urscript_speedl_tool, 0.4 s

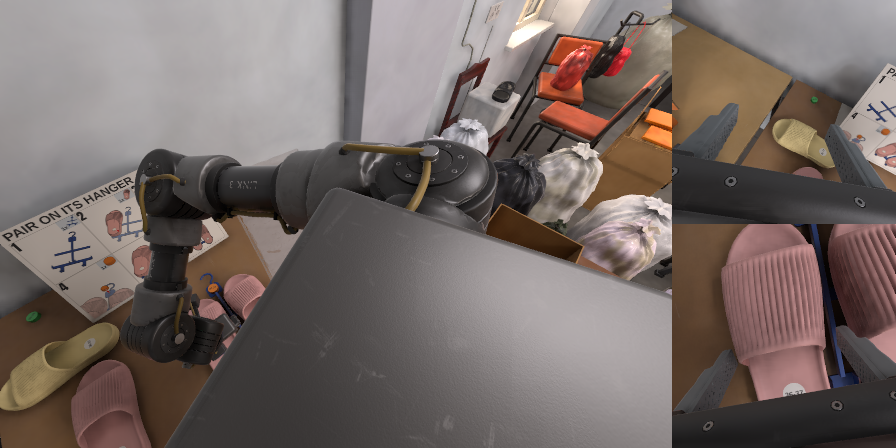R -299 723 188, -23 94 25, 73 0 68, 103. L -629 404 -30, -72 58 38, 46 0 89, 91. Base. Head -66 53. Camera 1578, 0 80 60, 100 0 0

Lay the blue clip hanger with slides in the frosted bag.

speedl(in_tool([-0.009, -0.002, 0.041, 0.00, 0.00, 0.00]), a=5) # right
rq_move(16) # right
speedl(in_tool([0.000, -0.002, 0.001, 0.00, 0.00, 0.00]), a=5) # left
rq_move(45) # left
set_base([0.000, 0.000, 0.000])
set_head([0.00, 0.00])
